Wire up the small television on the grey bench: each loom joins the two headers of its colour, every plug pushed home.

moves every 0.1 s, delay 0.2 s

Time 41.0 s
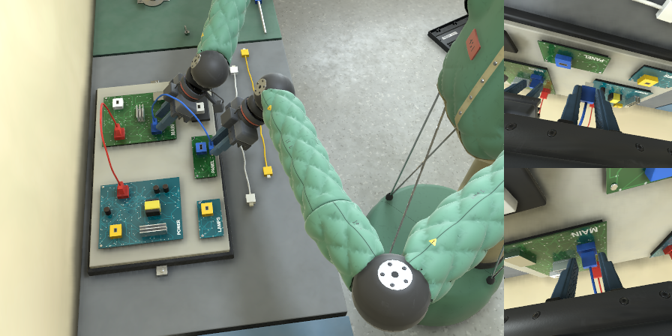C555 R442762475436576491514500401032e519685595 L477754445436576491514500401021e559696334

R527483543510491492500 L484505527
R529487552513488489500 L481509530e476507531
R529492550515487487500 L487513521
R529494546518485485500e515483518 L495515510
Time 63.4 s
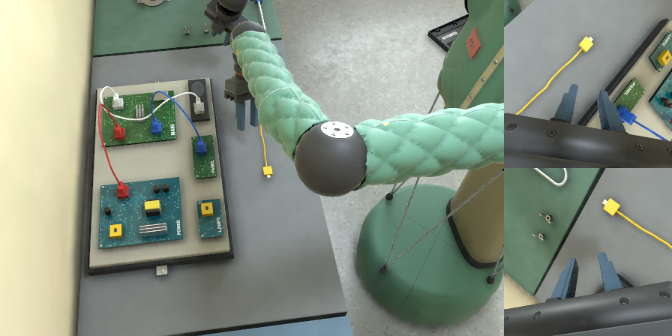C555 R479759547481593532581533452032e548673636 L498761465500589453422471444032e536670377

R517501519520483485500e487492484 L517508474485516482500e496489522
R515501519520483485500 L516512475486515483500e496488526
R513500518520483485500 L514518480489512486500e494497525
R513500516519484486500 L511519485492509490500e493510517
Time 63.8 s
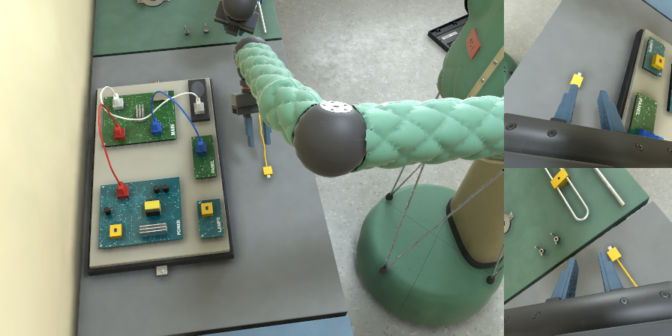C555 R488760558489581558597521488032e545668631 L507766452510572432404490475032e535662386

R510500512515487489500 L507513492
R507499509511491492500 L503503497499501499500
R505497504506496496500
hold
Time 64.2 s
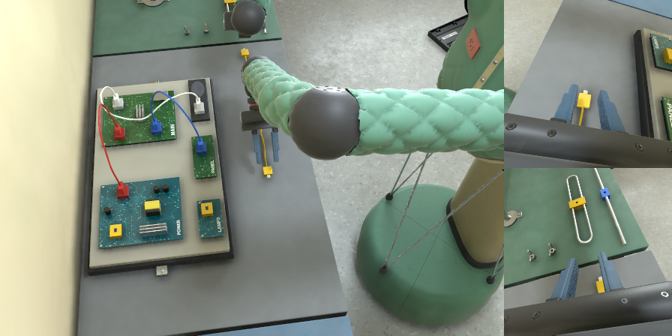C555 R492761565488566574599503513032e542665627 L510772447511564424401500486032e534663390

R501498500500500500500
hold
R501499499 L501502499
L501513499
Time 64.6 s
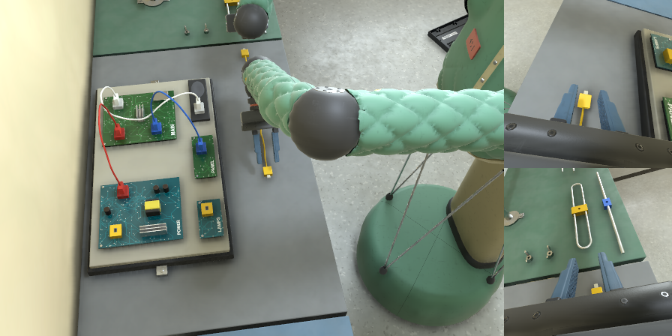C555 R492761566488564576599500515032e542665627 L511772447511564424401500486032e534663390

L501521499
L501520499
L501512500
L501504500
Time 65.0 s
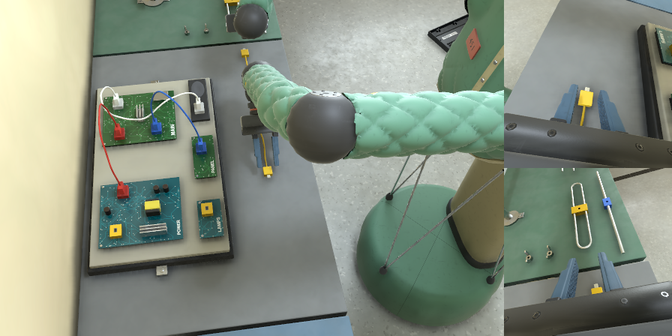C555 R492761566488564576599500515032e542665627 L511779447511564424401500485032e532669391

hold
hold
hold
L501499499500500500468
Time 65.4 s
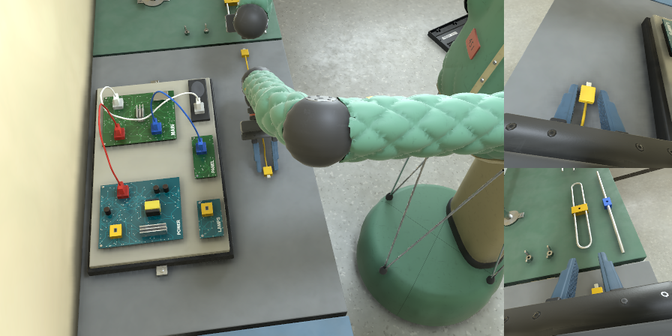C555 R492761566488564576599500515032e542665627 L510781447511564424401500486032e532670391

hold
hold
hold
hold
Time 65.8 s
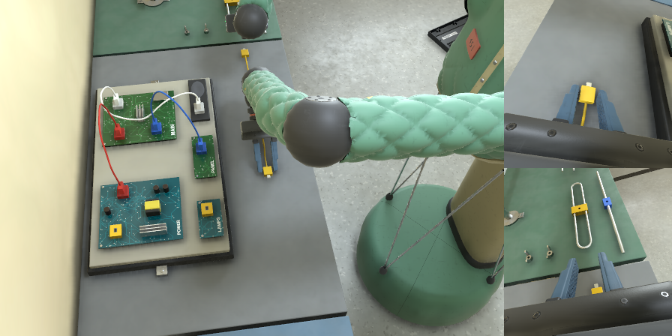C555 R492761566488564576599500515032e542665627 L510781447511564424401500486021e532670391

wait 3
R502510489 L501498500506500501500
R504521479 L501497501513500502500e505500479
R504524475 L501496500518500502500
R503521478 L501496500521500503500
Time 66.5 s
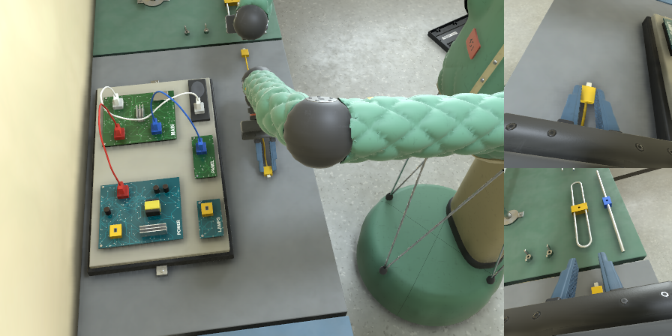C555 R493764563488564576599500515032e538667622 L511781448510569428401500486021e534669386

R503513487 L501495502523499503500
L501493504525500503500
L501493504524500503500e519512453
L501493503522500503500e519513457
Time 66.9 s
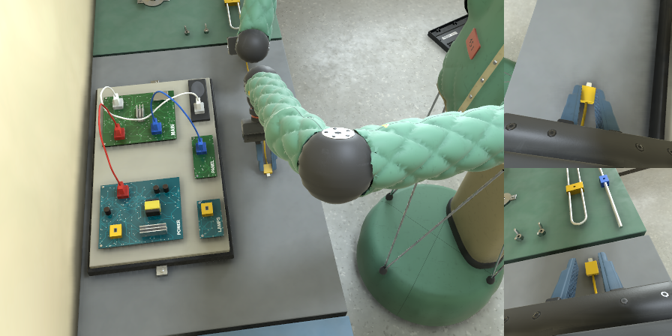C555 R494772556488564576599500515032e533670617 L510780448507586449401500485021e539669371

L500495502518500502500e516514466
L500496501514500502500
L500497500508500501500
hold
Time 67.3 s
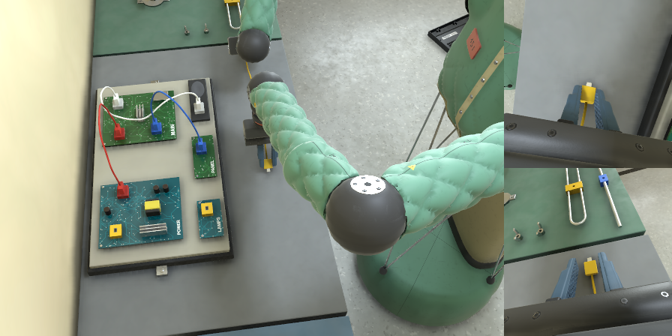C555 R494772556488564576599500515032e533671617 L510777450503598479401500485021e548673352

hold
hold
hold
R501510499e493506493
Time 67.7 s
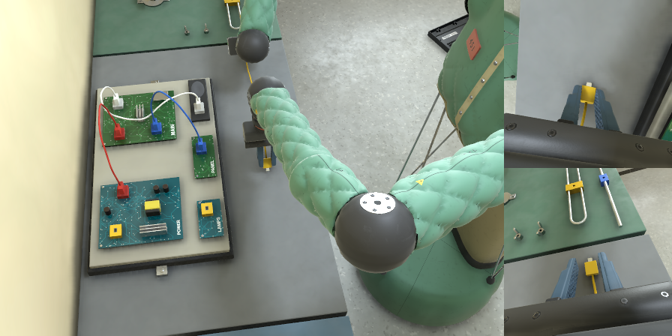C555 R494772556488564576599500515032e533671617 L510777450502599486401500485021e550675348

R500521499e489513488
R500520500e490514490
R501513500 L501499500
R501505499
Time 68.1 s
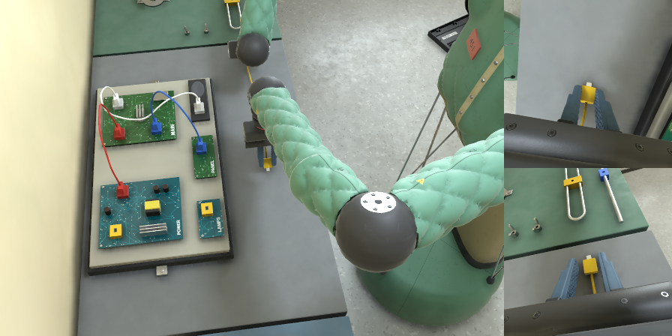C555 R494778556488564576599500515032e531674615 L510777450502599486401500485021e550674348

hold
hold
hold
R501498500500500500468
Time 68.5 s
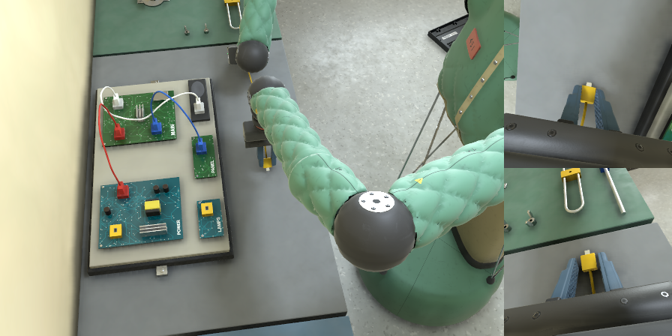C555 R493781556488564576599500515032e531675615 L510777450502599486401500485021e550674348

hold
hold
hold
hold
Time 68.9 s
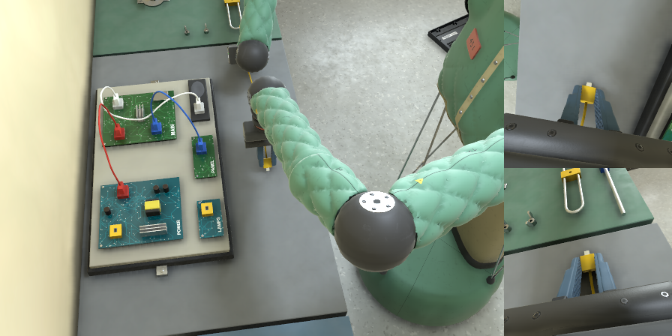C555 R493781556488564576599500515021e531675615 L510777450502599486401500485021e550674348

hold
R501491487495504503500 L496493497502495503500
R501482473490509507500 L490487495504489506500
R501474459486513511500e496496492 L483481493507483508500
R500470449483515514500 L478478490509479510500
R500471442482517514500 L473478484509478512500
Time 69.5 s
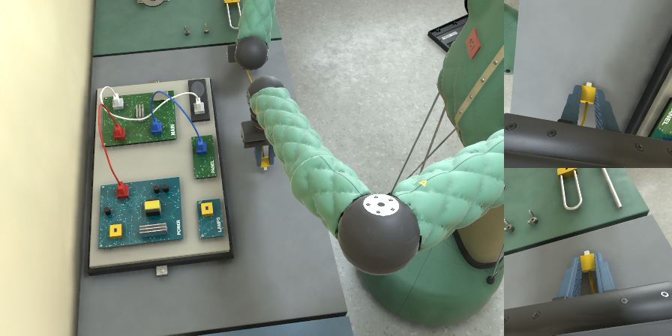C555 R494776549490571570600508506021e531673615 L507774449498599490404495474021e554674344

R499475439481517514500e489501483 L469480480509478512500e515501481
R498479435481517515500e486501478 L465482476509477512500e515502481
R498481433481517515500e485503475 L464485473509477512500e514506481
R498483433481517514500e484505472 L463486470509477512500e514509482
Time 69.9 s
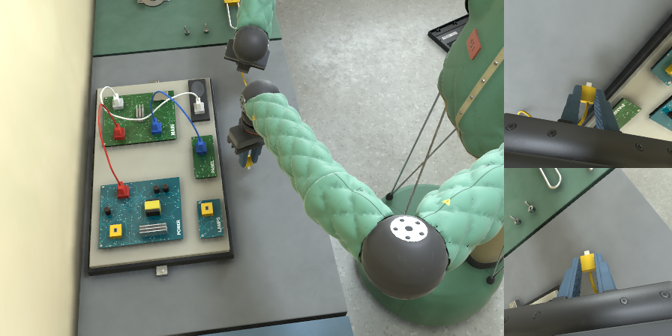C555 R493765523488586550593527476021e528672609 L494765442482598500420485442021e562673334

R498483433481516514500e484505470 L463486469509477512500e512510485
R498484431481516515500e483505467 L461487468509477512500e510511487
R497485432482516514500e483506465 L461488468509477512500e506512490
R496486433482515514500e483508462 L459488467509477512500e504512493
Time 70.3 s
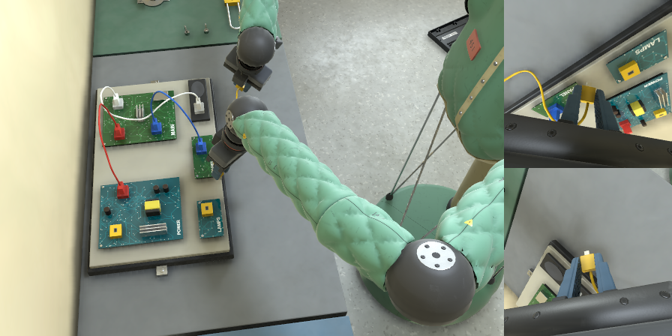C555 R493758493479594529577534445021e522672596 L477759428464593503448483416021e569675326

R496486432481515515500e483508459 L454488466509477512500e501513497
R494487433481516515500e484509457 L451490467508478512500e495514502
R492488433482516514500e484511454 L449492469507479511500e489515507
R490490433481516515500e485514450 L446496474506482510500e482517514
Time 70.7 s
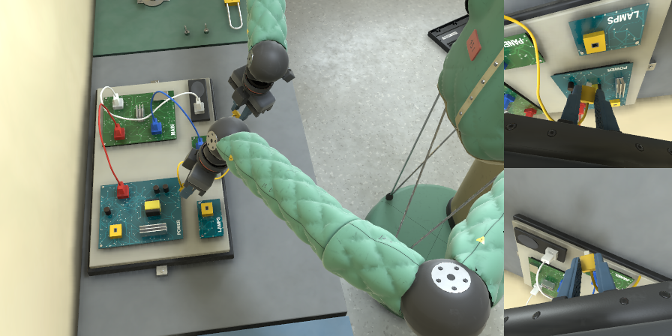C555 R492752464465593510554529421021e515673579 L458755413448586500482489402021e572679323

R487493434482516515500e487516448 L445499479505486508500e477516519
R480501438483514514500e488522448 L450505485504490506500e476516522
R475509446485512513500e491526452 L459508489503493505500e477516521
R476512460488510510500e494524461 L474514494501495503500
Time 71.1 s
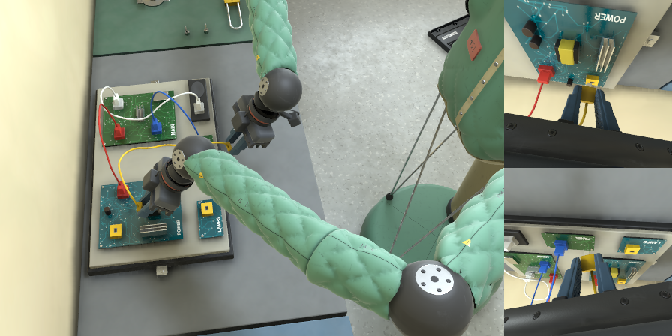C555 R487749434447585496528513405021e510678557 L435754400439579493508498400021e565684328

R481510474492507507500 L488516499
R489504487495503504500 L497511502
L501502503500500501500
R501499502
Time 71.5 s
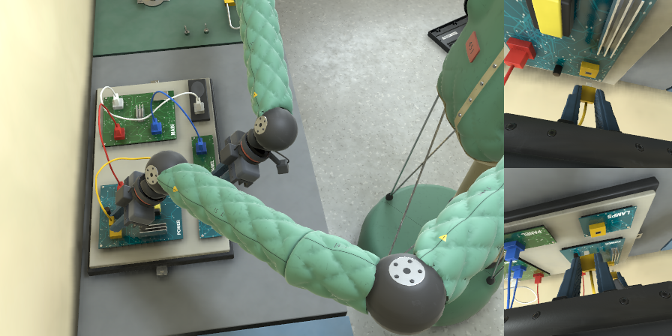C555 R478754418437577492514501401021e509685546 L425761397437577491515500401021e561689332

hold
hold
hold
R500499502
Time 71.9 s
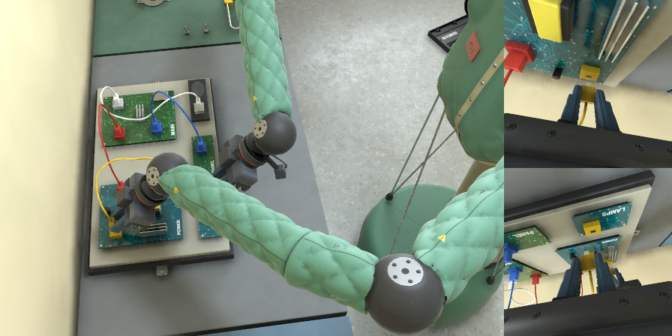C555 R477754418436576491514500401021e509685546 L425761398436576491515500401021e561689332

R500499503 L500498502
L500498503
hold
hold
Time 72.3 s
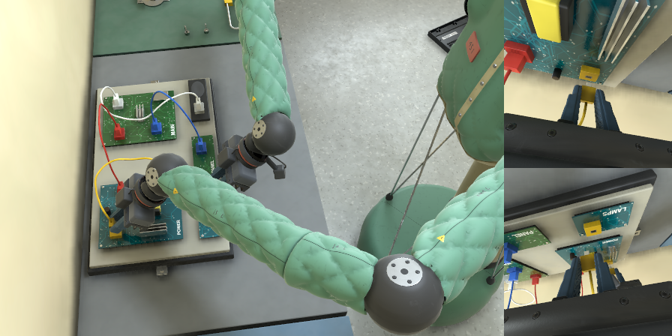C555 R477754418436576491514500401021e509685547 L424762398436576491515500401021e561689332

hold
L502503501
L502508501
L501510501e492508508
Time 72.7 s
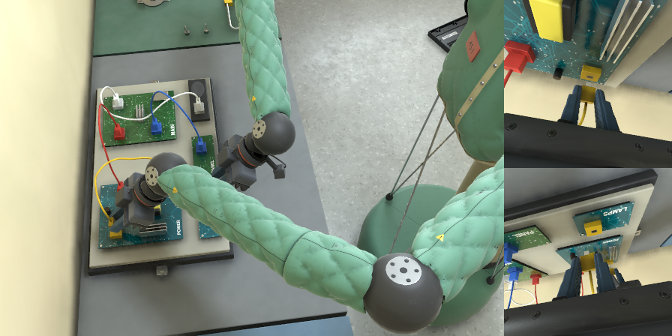C555 R477754418436576491514500401021e509685547 L424762398436576491515500401021e561690332

L501509501
L501509501
L501513501
L501517501
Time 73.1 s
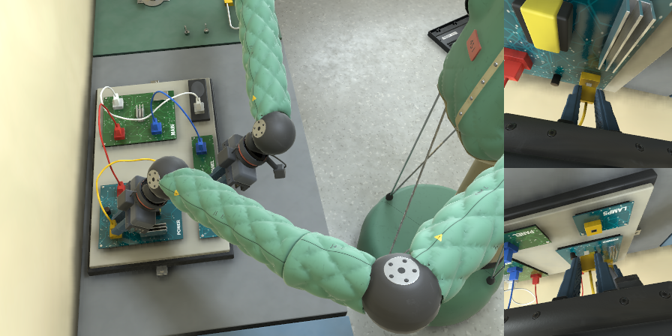C555 R477754418436576491514500401021e509685547 L425765398435575491515500401021e561691332

L501516501
L501515501
L501514500
L501507500
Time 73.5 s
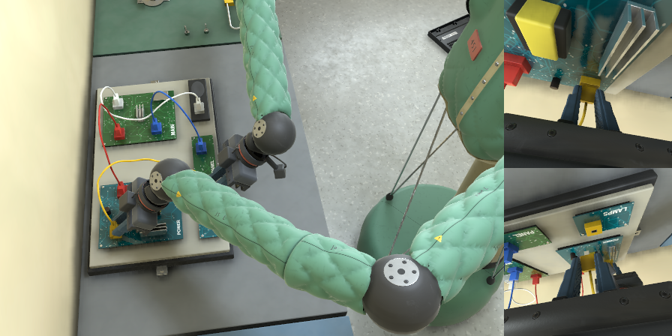C555 R477754418436576491514500401021e509685546 L425767398434575490515500401021e560692332

L501501500
L501499501
hold
hold
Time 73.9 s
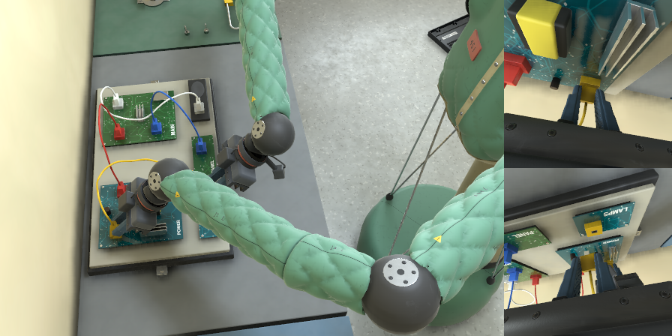C555 R477755418436577491514500401021e509685546 L424767398436576491514500401021e560692332

hold
R501498501
hold
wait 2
L501498501
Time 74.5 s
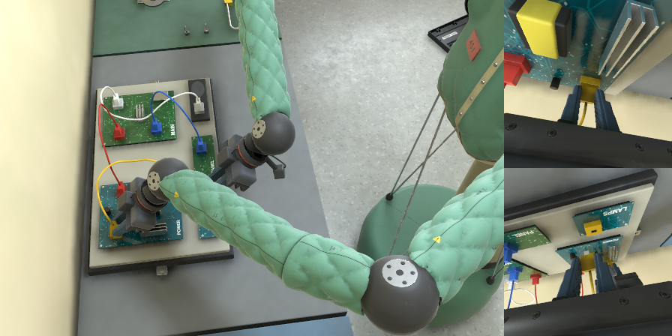C555 R477754418436576491514500401021e509685546 L424767398436576491514500401021e561692332

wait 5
L502497501
hold
hold
hold
L502496501
hold
hold
L501498501
hold
hold
hold
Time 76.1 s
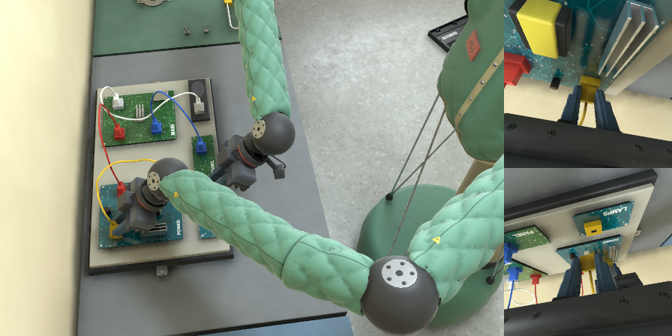C555 R477754418436576491514500401021e509685546 L424767398436576491514500401021e561692332

hold
hold
hold
hold
L501498501500500500511
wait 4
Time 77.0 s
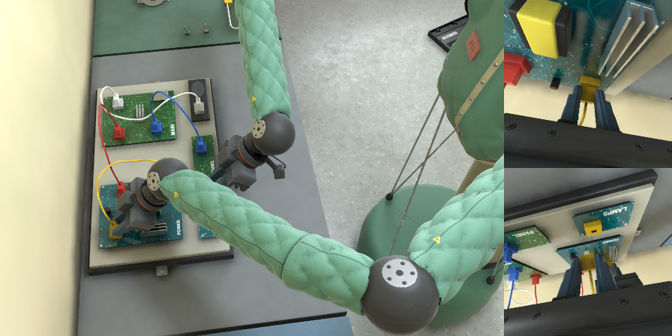C555 R477754418436576491514500401021e509685546 L424767398436576491514500401032e561692332

hold
L503496501
L510488502
L518479500
L526478491
L531483479e520494480
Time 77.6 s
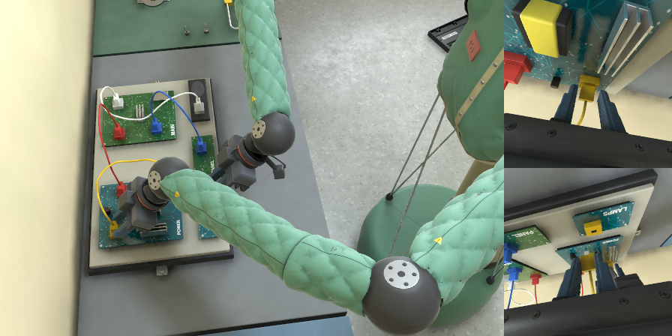C555 R477754418436577491514500401021e509685546 L426765398436576491515500401032e562691331

L534486469e528494474
R500500499 L536487463e533498471
R497505493 L539489459e538502469
R495510487 L542489457e542502469
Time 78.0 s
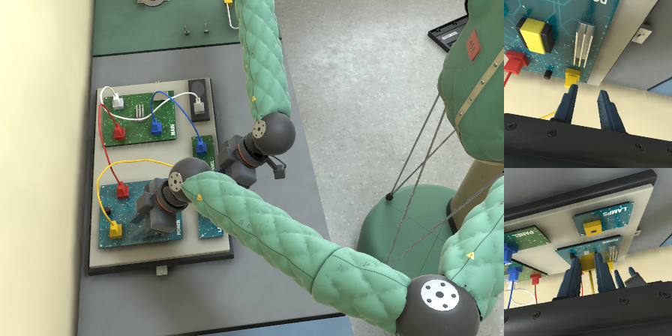C555 R477754418436576491514500401021e509685546 L441757388436576491515500401032e578686317

R497515489 L545488458e544501471
R499516496 L547486461
R501509501 L548483467
R501502502 L551482470
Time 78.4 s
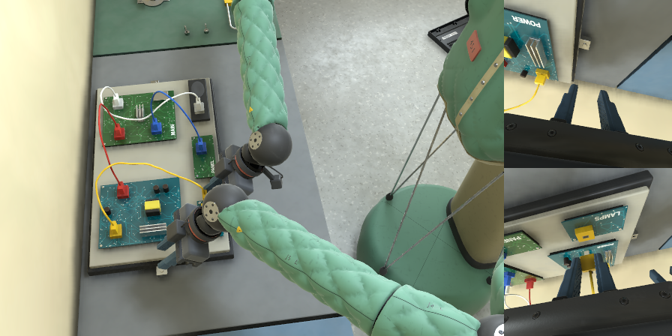C555 R475760413436577491514500401021e508689542 L459752370436576491514501401032e601686303

L553480473e552502479
L554480476e552503482
L555479479e554506484
L555479481e554507487
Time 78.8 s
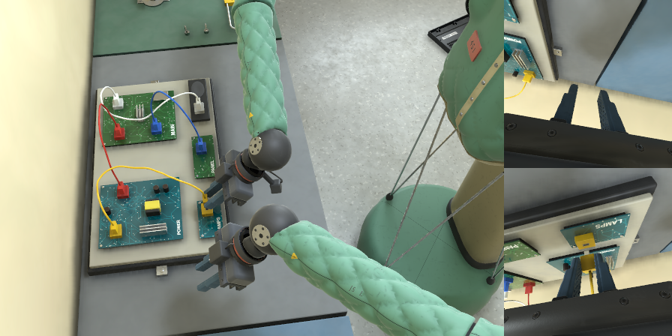C555 R475761413436576491514500401021e508690542 L482744357436576491514500401032e627687293

L553479483
L549481485
L540484489
L529487492
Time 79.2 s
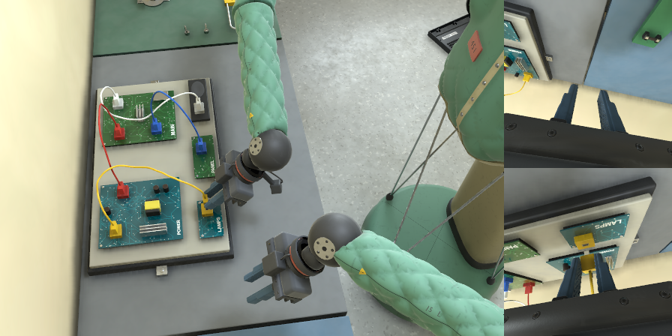C555 R475761413436576491514500401021e508690542 L506736349436576491514500401032e652692288

L514493497
L505497500
hold
hold
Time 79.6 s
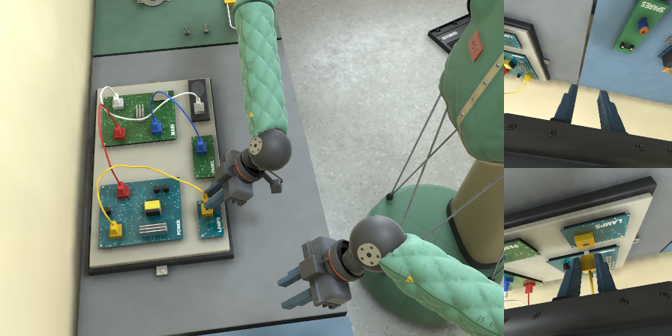C555 R475761413436576491514500401021e508690542 L516732346436576491514500401032e661694288

hold
hold
R502497501
R502497501
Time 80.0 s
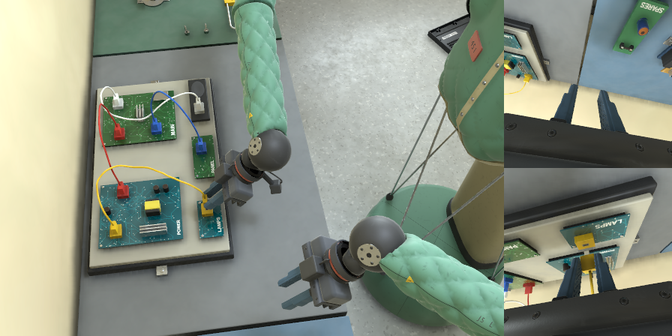C555 R475762413436576491514500401021e508690542 L516732346436576491514500401032e661695288

R502498502
hold
hold
R501498501
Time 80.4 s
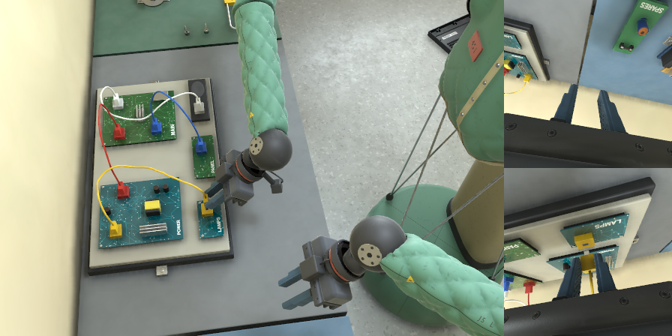C555 R476761413436576491514500401021e508690542 L516732346436576491514500401032e661694288

R501500501
R501505501
R501509501
R501509501
R501509501
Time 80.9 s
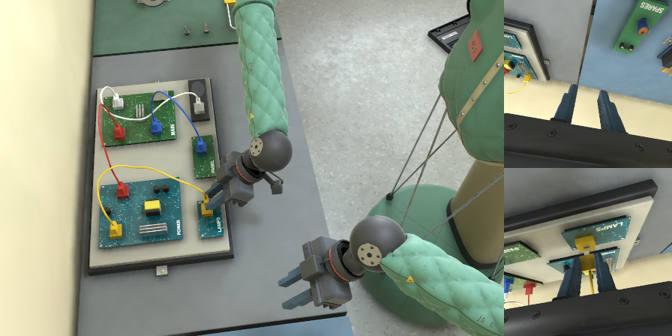C555 R476764413436576491514500401021e508692542 L516732346436576491514500401032e661694288

R502509501e500507493
R502513501 Le494499501
R501517501501500498500
R501517502
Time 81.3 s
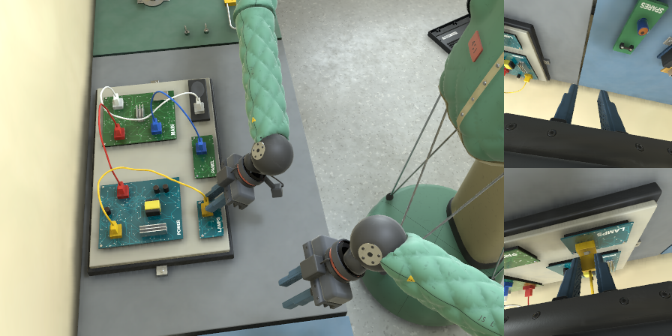C555 R476766413434575490514500401021e508692541 L517732346436576491515500401032e661695288

hold
R501510502
R501502502
R501498502
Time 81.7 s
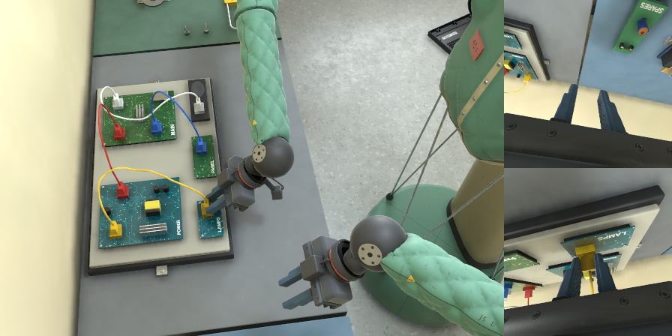C555 R476767413434575490514500401021e508693541 L516732346436576491515500401032e660694288

hold
R502497502
hold
hold
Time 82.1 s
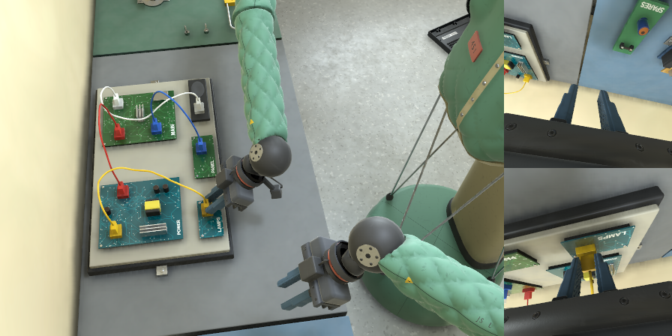C555 R475767413436576491514500401021e508693541 L516733345436577491514500401032e660694288

hold
hold
hold
R501498501
R501498501500500500500
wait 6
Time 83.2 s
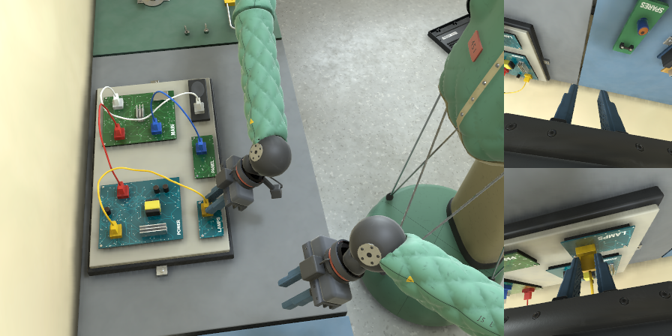C555 R475767413436576491514500401021e508693541 L516732346436576491514500401032e661694288

R501498501500500500540 L501498501499500500540
R501498501500500500540 L501498501499500500540
R501498501500500500540 L501498502500500500540
R501499501500500500540 L501498501500500500540
R501499501500500500540 L501498501500500500540
R501499501500500500540 L501499501500500500526
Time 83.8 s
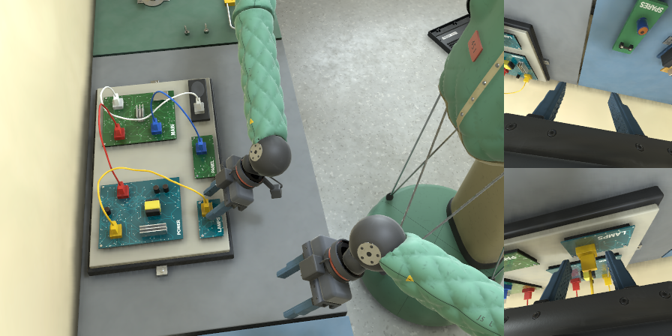C555 R475766413436577491514500401061e508693541 L516732346436576491514500401076e661694288

R501498501500500500526
hold
hold
hold
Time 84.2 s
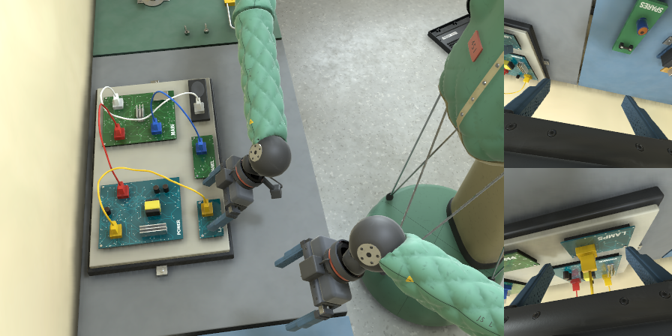C555 R475767413436577491514500401110e508693541 L516732345436577491514500401110e661694288

R503496501
R510488503
R517478504
R524471506e501486501
R529468508e501484503
R533463511e502481504
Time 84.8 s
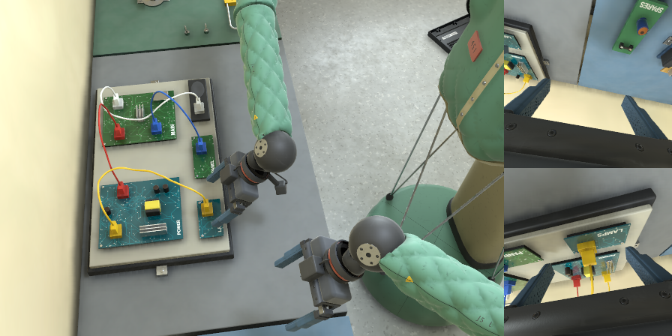C555 R481760414436577491515500401110e508688543 L516732345436577491514500401110e661694288

R538459513e503477504
R540458513
R538459512
R531467511500501500500
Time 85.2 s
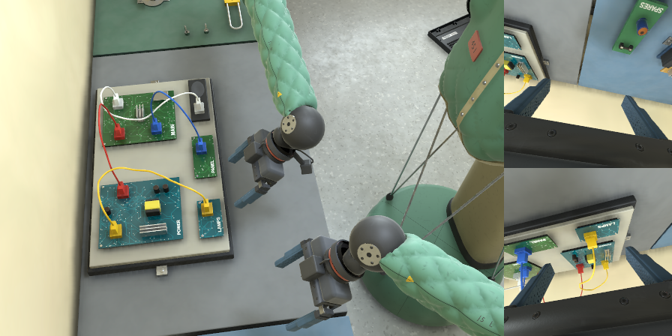C555 R495745419436576491515500401110e510678547 L516732346436577491514500401110e661694288

R521477508e502488499
R512488505 L500498501
hold
hold
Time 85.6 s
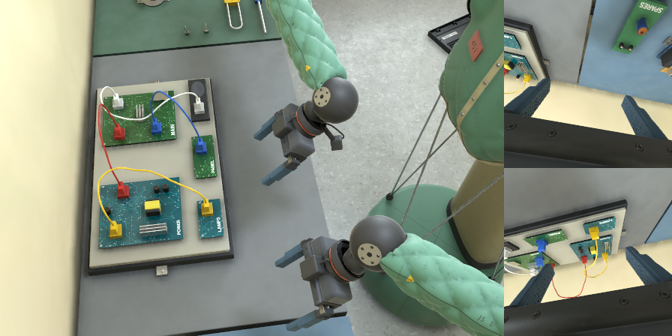C555 R506733422436576491514500401110e511673549 L516732346436576491514500401110e660694288

hold
R501498501
hold
hold
